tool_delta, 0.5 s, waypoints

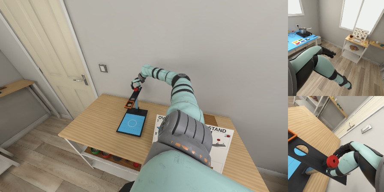R -67 446 688, 1 100 0, -91 1 42, 40, tips 13 13 104, 18 65 106, 4 66 105. L -532 121 -130, -36 65 67, 82 -13 56, 81, tips 13 10 103, 18 -89 104, 3 -89 105. Base. Head -60 37. Camera 723, 0 60 80, 100 0 0

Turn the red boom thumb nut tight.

R500501501500500535491t500502500i500496499m500490500 L501499501500500500500 B500500500
